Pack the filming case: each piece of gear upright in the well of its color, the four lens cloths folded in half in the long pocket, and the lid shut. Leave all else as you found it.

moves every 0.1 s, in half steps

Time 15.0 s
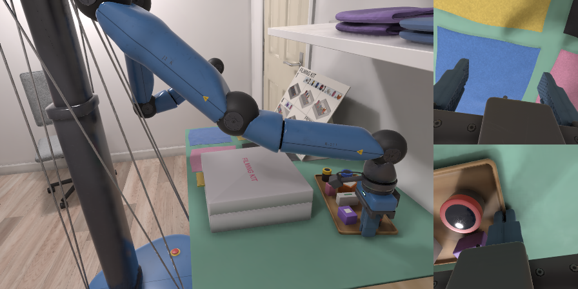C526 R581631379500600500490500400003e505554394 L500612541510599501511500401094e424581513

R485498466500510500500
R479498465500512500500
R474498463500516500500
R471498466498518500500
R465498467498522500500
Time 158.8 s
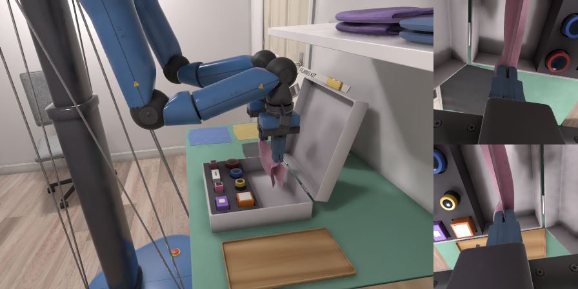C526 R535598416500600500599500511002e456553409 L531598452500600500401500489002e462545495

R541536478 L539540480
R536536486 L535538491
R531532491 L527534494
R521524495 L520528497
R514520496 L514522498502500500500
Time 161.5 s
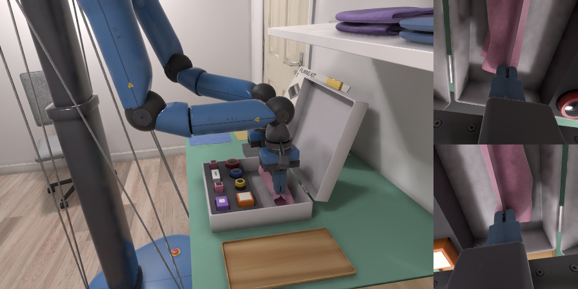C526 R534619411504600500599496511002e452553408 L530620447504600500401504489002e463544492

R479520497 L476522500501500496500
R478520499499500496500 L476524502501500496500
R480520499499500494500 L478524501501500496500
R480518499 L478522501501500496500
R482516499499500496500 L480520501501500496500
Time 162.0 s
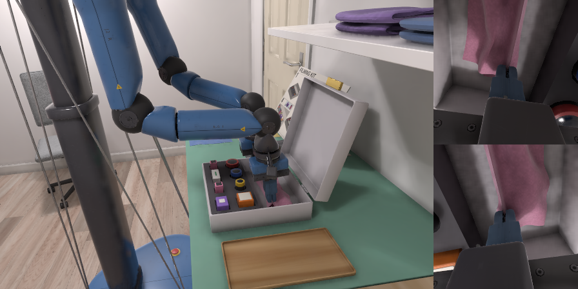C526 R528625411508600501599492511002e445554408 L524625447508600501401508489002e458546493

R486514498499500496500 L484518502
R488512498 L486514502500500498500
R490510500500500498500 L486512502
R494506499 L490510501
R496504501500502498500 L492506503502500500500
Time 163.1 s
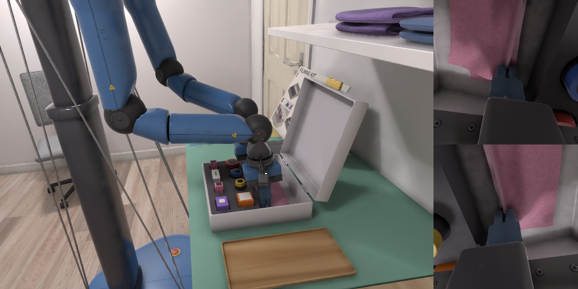C526 R525628410511599501599489511002e440554408 L521628446510600501401510489002e455547494

hold
L500500500
hold
hold
hold
R500500500500500500514 L500500500500500500514
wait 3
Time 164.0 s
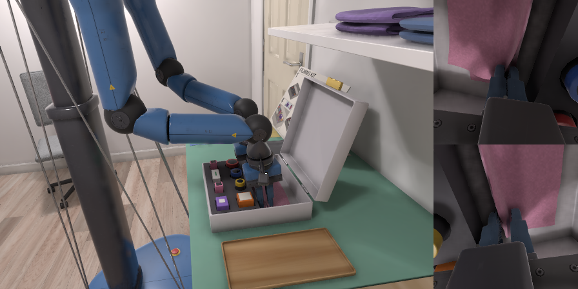C526 R525628410510599501599490511016e440554408 L521628446510600501401510489006e455547494

hold
hold
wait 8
R498494500 L498496502
R498488500500500502500 L497492505
R498478500501500504500 L495480505500500502500
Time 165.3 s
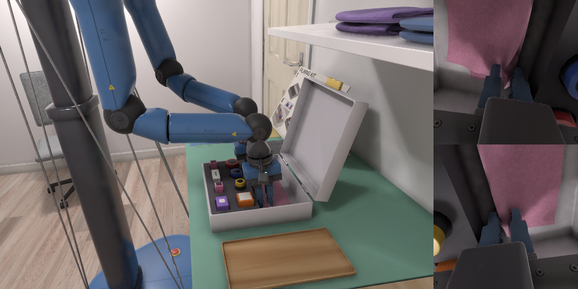C526 R525628410510599501599490511016e440554407 L521628446510600501401510489016e455548494

R498468500499500504500 L496470503501500506500
R498464502499500506500 L500464502501500506500
R503460504499500506500 L502460502499500506500
R507458505499500506500 L503460506499500508500
R505460505499500506500 L507462507499500506500
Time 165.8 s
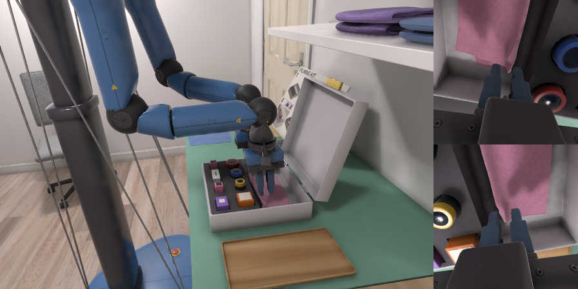C526 R525618411506600500599495511016e442554408 L521619447505600500401505489016e455548495

R505464507501500506500 L507464505499500506500
R507468507501500506500 L505466505501500506500
R505476503 L505476503501500504500
R502486502498500502500 L504486501
hold
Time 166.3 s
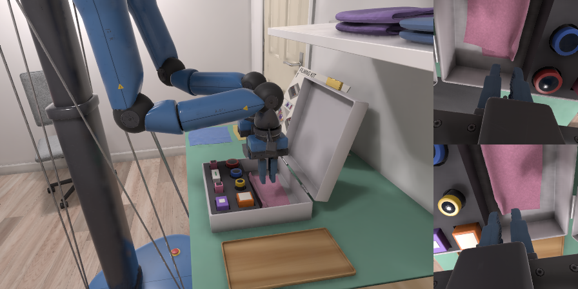C526 R526610412501600500599499511016e446554408 L522610449500600500401500489016e457547495

R500498500 L500496500
hold
L500500500
L500502500500500500484
L502504500
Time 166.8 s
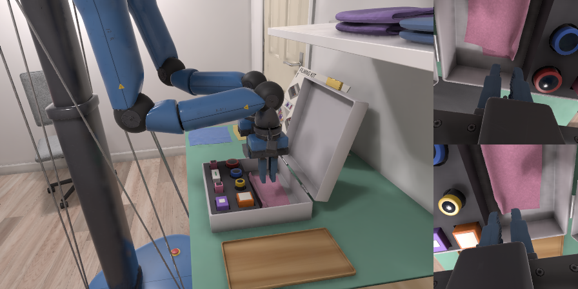C526 R526610412501600499599499511016e446554408 L522610449500600500401500489016e457547495

L504510499
L506520497
L508528497
L510532497
L512534496
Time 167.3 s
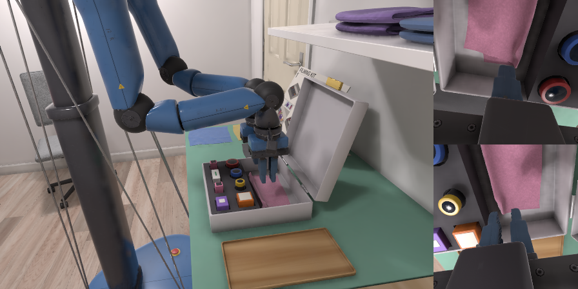C526 R526610412501600499599499511016e446554408 L524616448500600500401500489000e460546494

L512536496
L510536497
L506534497
L500532500
L500522500
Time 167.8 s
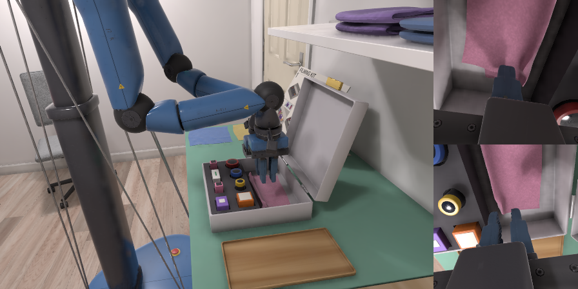C526 R526610412501600499599499511016e446554408 L526626447500600500401500489000e464544491

L500512500
L500506500
hold
hold
L498500500
L496500501
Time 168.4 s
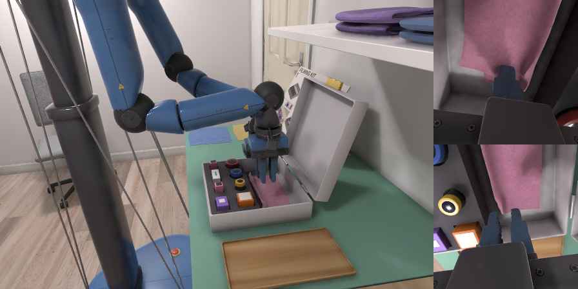C526 R526610412501600499599499511016e446554408 L526628447500600500401500489000e464543491

L494500499
L492500499
L490500500
L490500500
L488502498
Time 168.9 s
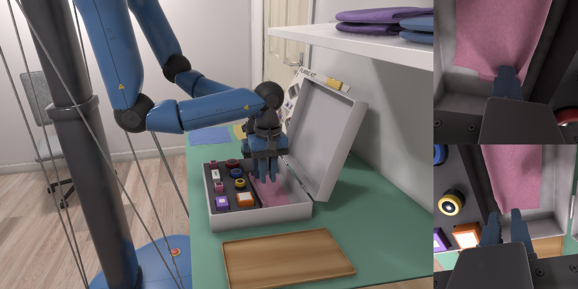C526 R526610412501600499599499511016e446554408 L524628447500600500401500489000e462544491

L486502498
L486500498
L486498498
L488498498
L488500500
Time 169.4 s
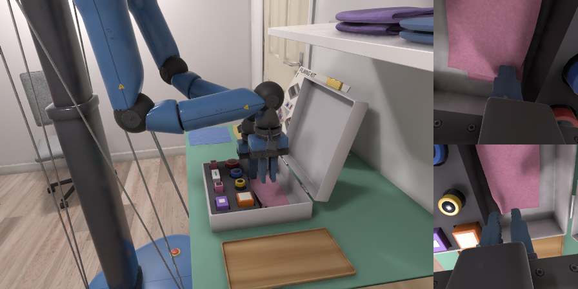C526 R526610412501600499599499511016e446554408 L520628446500600500401500489000e459546492

L488502500
L488502500
L490502500
L494502499
L498504498
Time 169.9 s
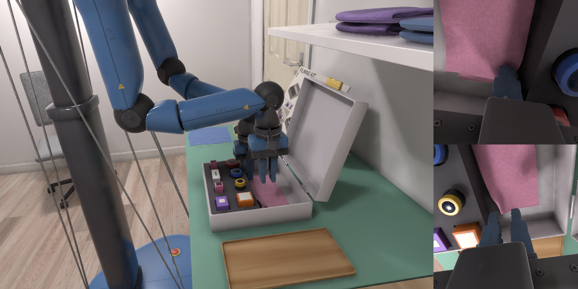C526 R526610412501600499599499511016e446554408 L518629446500600500401500489000e457547493

L498504500
hold
hold
L498496500
L498490500
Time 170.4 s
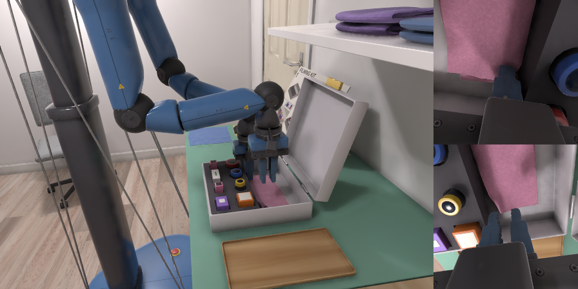C526 R526610412501600499599499511016e446554408 L517628446500600500401500489000e457547493

L500478500
L502468502
L507462503
L511460504
L513458506
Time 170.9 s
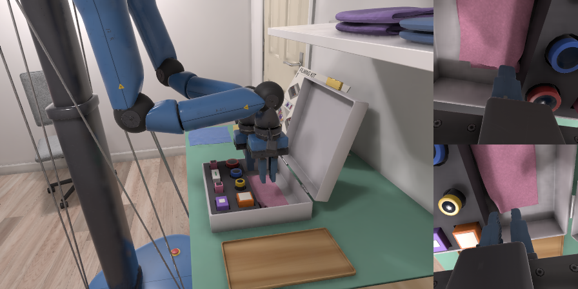C526 R526610412501600499599499511016e446554408 L519619447500600500401500489000e456548495

L513460506
L513462506
L513466504
L509476503
L505486503
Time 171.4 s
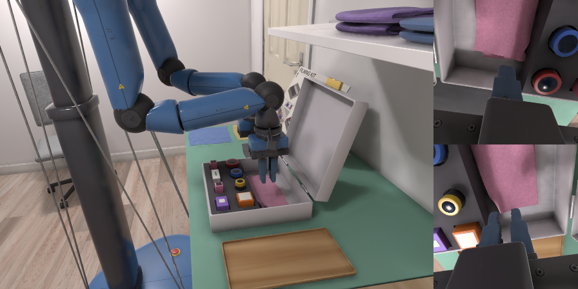C526 R526610412501600499599499511016e446554408 L522611448500600500401500489000e457547495

L502492502
hold
L500500500
hold
R500500502500500500524 L498500502500500500540
R499498508 L499498508
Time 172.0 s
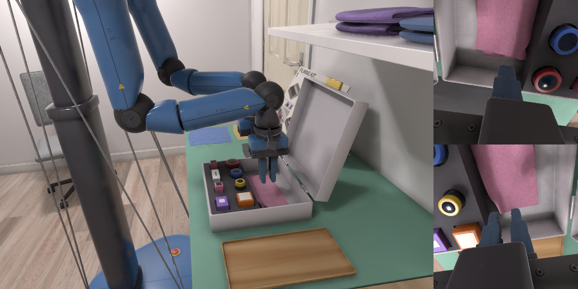C526 R526610412501600499599499511016e446554408 L522610449500600500401500489000e457547495

R498498516 L500498516
R498498529 L500500528
R498498541 L500498538
R498498555 L500498553
R498498567 L500498567
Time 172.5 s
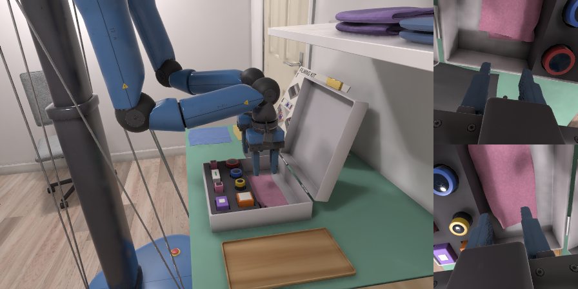C526 R526609422501600499599499511040e447554408 L522609458500600500401500489040e454549500

R500496579 L500498579
R499496587 L501496587
R502498591 L504498590
R508500592502502502500 L509502590
R516504593502504502500 L519506588
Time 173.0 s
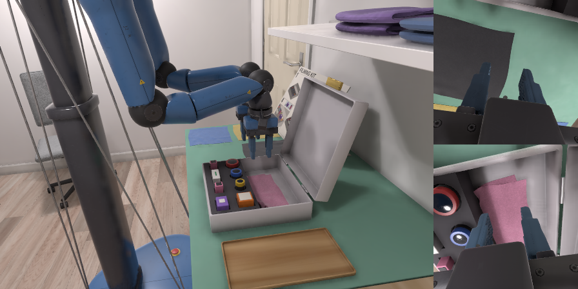C526 R527609448500600499600500510040e454553413 L524609484500600500401500489040e448552508

R522508592502506500500 L527508587
R524508591502506500500 L529508587
R524508589500506500500 L531508586
R525508587500506500500 L531510584
R531512582502506500500 L532514580
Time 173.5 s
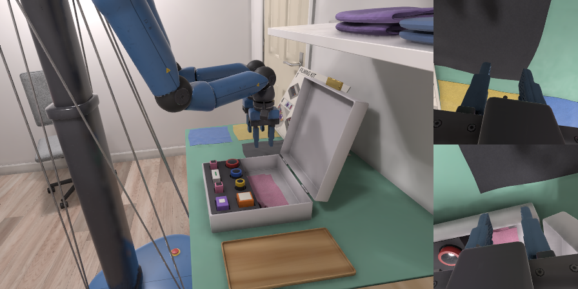C526 R534612473500600499600500504040e467548425 L532612508500600500401500489040e451551513

R539522561 L539522561
R548528537 L545528542
R546528521 L542526524
R536522511 L534522513
R525516506 L524514509500500500500
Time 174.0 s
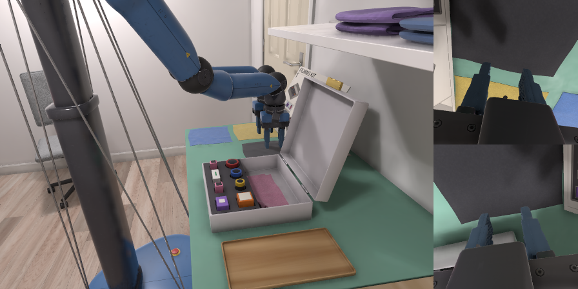C526 R545619481500600500600500503040e481539436 L543619517500600500401500489040e463547515

R517508504 L513508506
R506504501 L507504503
R500500500
hold
hold
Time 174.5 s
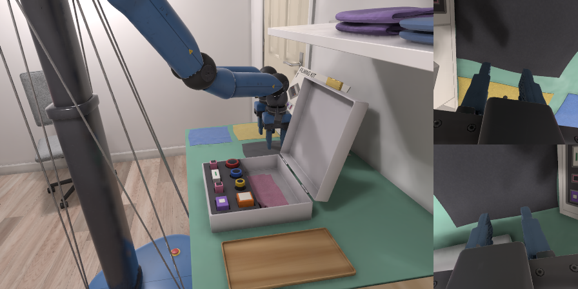C526 R546620482500600500600500503040e484538437 L544620517500600500401500489040e466546516

R500508500 L500506498
R502516500 L498514500
R502524500500498500500 L498524500
R502530500 L498530500
R502534498500498500500 L498534498
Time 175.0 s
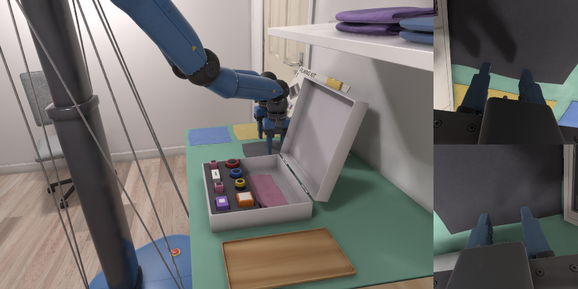C526 R547626482500600500600500504040e486535439 L544626517500600500401500489040e467546515

R502534498500496500500 L500534498
R502526500 L500526500
R500516500 L500516500
R498508500
hold
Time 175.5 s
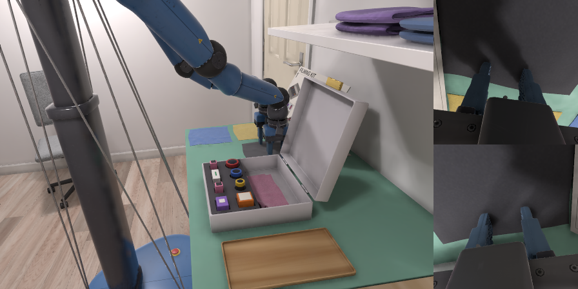C526 R547631481500600500600500505040e491531442 L544631517500600500401500489040e469545516

hold
L498500500502500500500
hold
hold
hold
R500500500 L500502500
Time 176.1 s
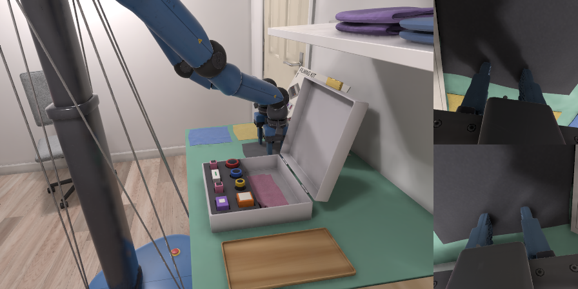C526 R547631481500600500600500505040e491531442 L544631517500600501401500489040e468545515

R500502500 L500504500
R500502500 L500504500
R500502500 L500504500
R500502500
R500504500500500500493 L500504500500500500494
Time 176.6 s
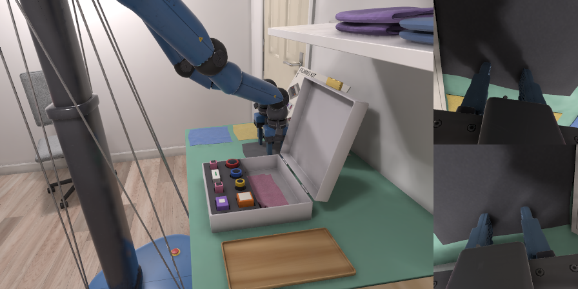C526 R547632481500600500600500505040e492530443 L544632517500600501401500489040e469545515

hold
L500504500500502500494
R500504500500500500504
L498506500498500500500
hold
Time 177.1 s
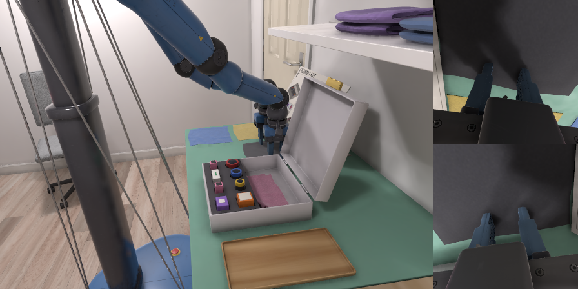C526 R547632481500600500600500505034e492529443 L544632517500600500401500490035e469545515

R500502500500500500494 L500504500500500500493
hold
R500504500
L498506500
R500504498500500500494 L498506500500500500494
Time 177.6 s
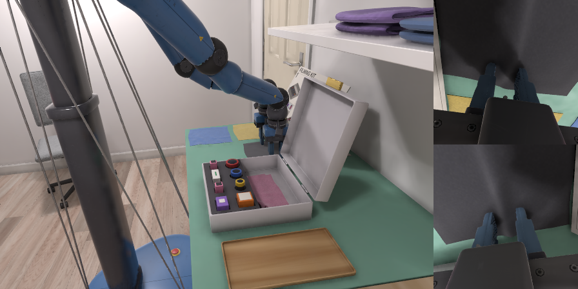C526 R547632481500600500600500505028e492529443 L544632517500600501401500489028e469545515

hold
R500504500500500500494 L500504500500500500494
hold
R500504498500500500494 L500506500498500500494
hold
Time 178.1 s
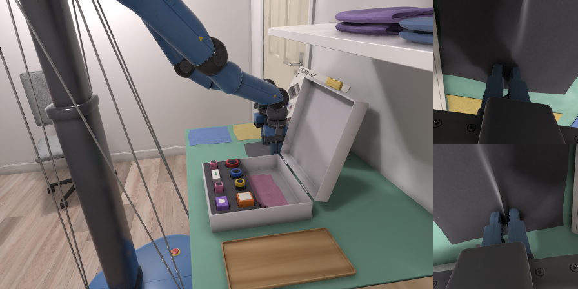C526 R547632481500600500600500505012e492530443 L544632517500600500401500489011e469545515

R500504498500500500496 L500504500500500500496
hold
R500504498500500500495
hold
L500506502
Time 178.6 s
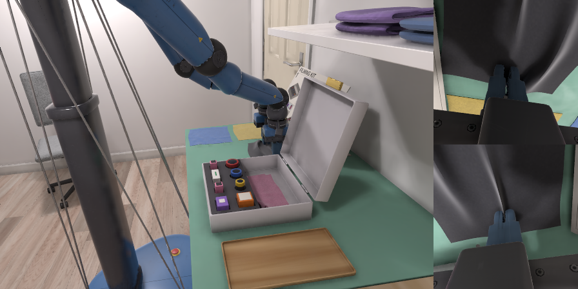C526 R547632481501600500600499505002e492530443 L544632517500600500401500489007e469545515

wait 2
L500504502
R500506498
hold
L500506502
R500504498
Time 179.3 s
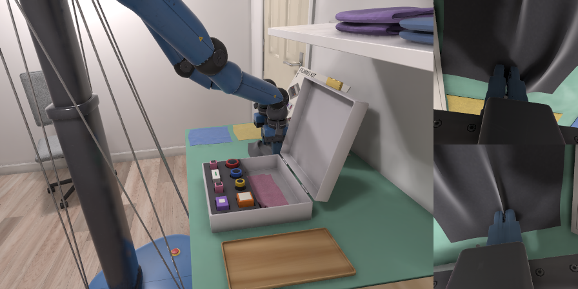C526 R547632481500600500600500505002e492529443 L544632517500600500401500489007e469545515

hold
hold
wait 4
R500506498
L500504502
hold
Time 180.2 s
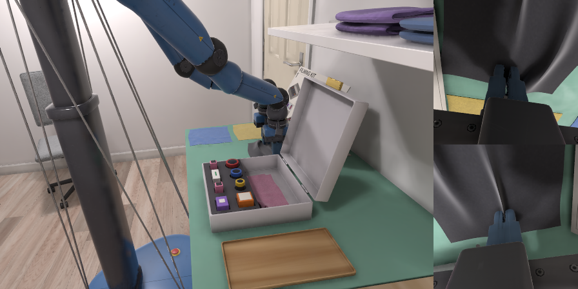C526 R547632481500600500600500505002e492529443 L544632517500600500401500489007e469545515

R500504498 L500506502
hold
hold
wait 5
R500506498
hold
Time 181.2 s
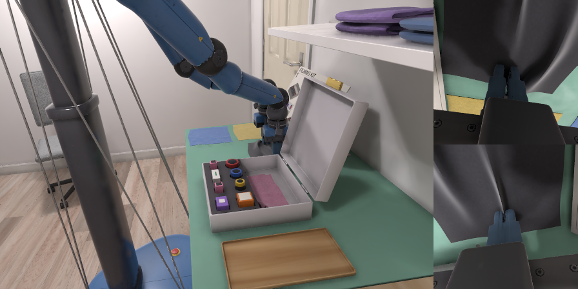C526 R547632481501600500600499505002e492529443 L544632517500600500401500489007e469545515

R500504498
hold
hold
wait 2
R500506498
hold
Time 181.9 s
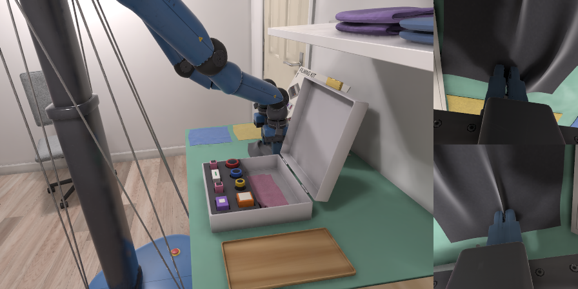C526 R547632481501600500600499505002e492529443 L544632517500600500401500489007e469545515

R500504498
hold
hold
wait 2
R500506498
hold
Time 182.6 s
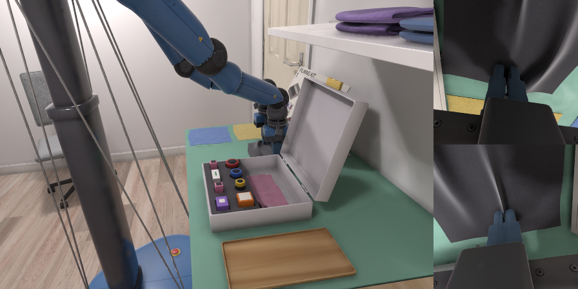C526 R547632481500600500600500505002e492529443 L544632517500600500401500489007e469545515

hold
R500504498
hold
hold
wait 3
R500506498
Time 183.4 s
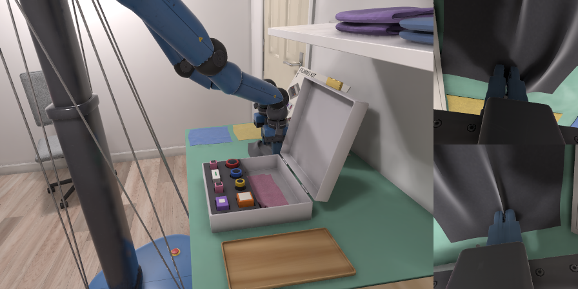C526 R547632481501600500600499505002e492530443 L544632517500600500401500489007e469545515

hold
hold
hold
R500504498 L500504502
L500500502500500500507
L500496502
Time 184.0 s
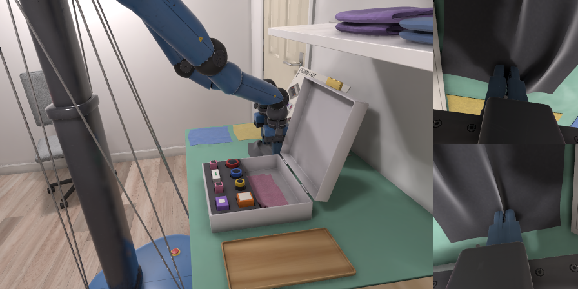C526 R547632481500600500600500505002e492530443 L544631517500600500401500489007e469545515

L498494502
L498492500500500502500
L500488500500500502540
L502486500500500500540
L500488500500500500528
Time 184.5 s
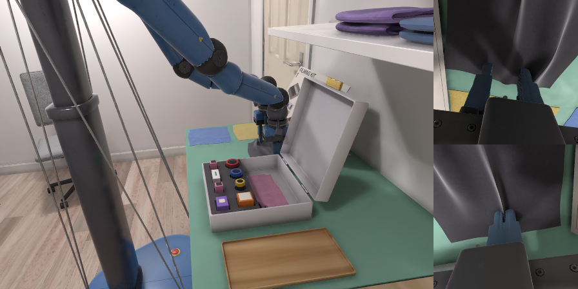C526 R547632481500600500600500505002e492530443 L543629517500600500401500489036e467546515

L500488500
L500490500
L500494500
L500496500
hold
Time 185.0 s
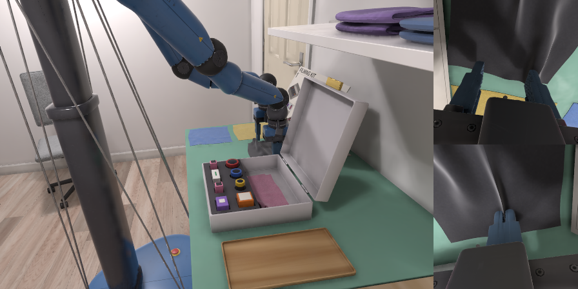C526 R547632481500600500600500505002e492530443 L543626517500600500401500489057e466546515

hold
hold
L502510498500500500494
L502520498
L502522498
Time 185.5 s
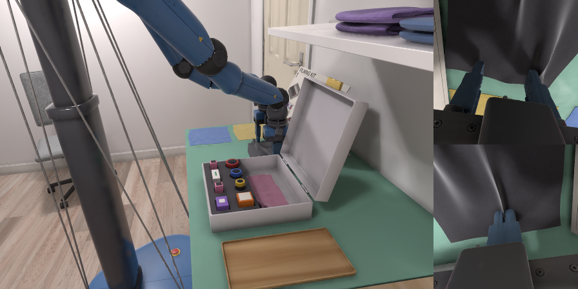C526 R547632481500600500600500505002e492530443 L543628517500600500401500489057e467546515

L502520498498498500500
hold
hold
L500500498
hold
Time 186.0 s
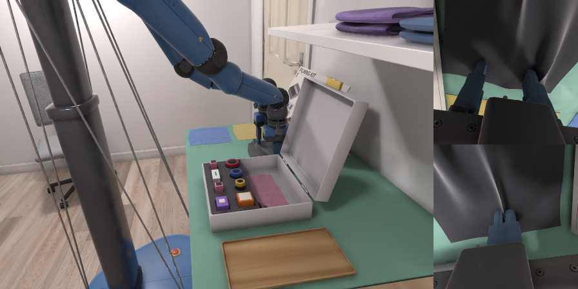C526 R547632481500600500600500505002e492530443 L543631517500600499401500488051e468545515

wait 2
L500502502
L500504502
L502504500
L502504498
hold
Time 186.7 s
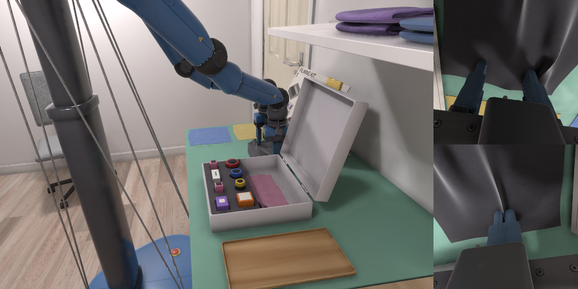C526 R547632481500600500600500505002e492530443 L543632517500600499401500488051e469545515

L500504500
L500506500500500500495
hold
hold
L500508500
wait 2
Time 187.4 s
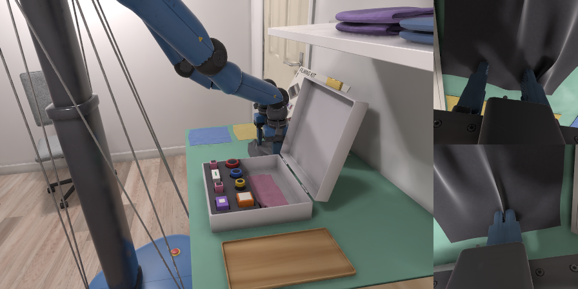C526 R547632481501600500600499505002e492530443 L544632517500600500401500488046e469545515

L500506500500502500496
hold
hold
hold
L498508500498500500495
hold
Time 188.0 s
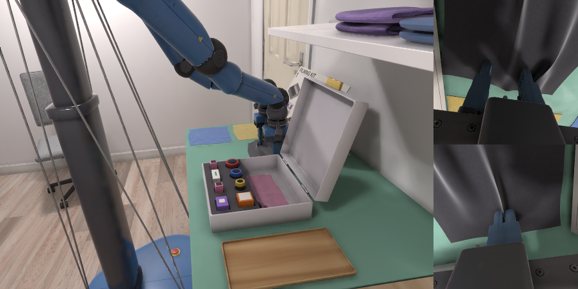C526 R547632481501600500600499505002e492530443 L544632517500600500401500489038e469545515

L498506500
hold
L498508500500500502496
hold
hold
hold
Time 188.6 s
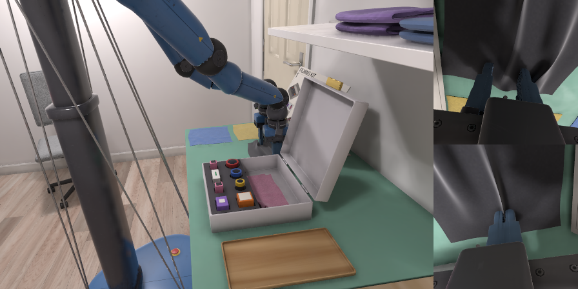C526 R547632481501600500600499505002e492530443 L544632517500600500401500489034e469545515

L498508500500500500496
hold
hold
hold
L498510500498500500495
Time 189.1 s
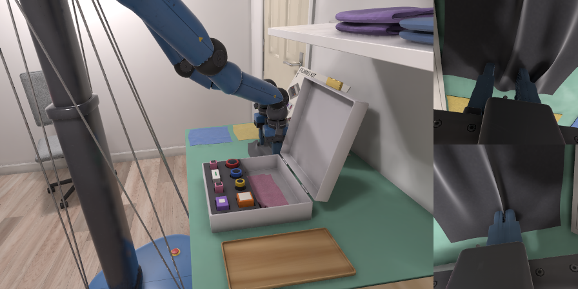C526 R547632481501600500600499505002e492530443 L544632517500600500401500489031e469545515

hold
L498508500
hold
L498508500500500502495
hold
hold
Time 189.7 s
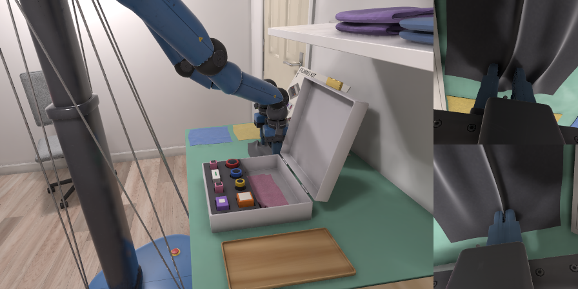C526 R547632481501600500600499505002e492530443 L544632517500600500401500489022e469545515

hold
L498508500500500500496
hold
hold
hold
L498508500498500500495
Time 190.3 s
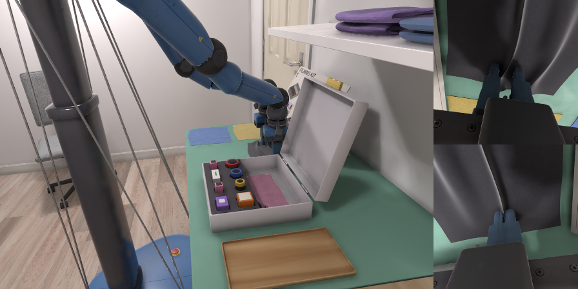C526 R547632481501600500600499505002e492530443 L544632517500600500401500489018e469545515

hold
hold
hold
L498508500500500502493
L498508500500500502493
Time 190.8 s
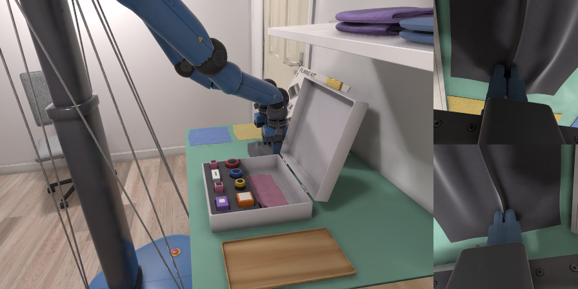C526 R547632481501600500600499505002e492530443 L544632517500600500401500489007e469545515

hold
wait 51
R500500498 L496502499
R500494498500498502500 L496496499
R500484500500496502500 L494488499
R498472500500496500500 L492476501
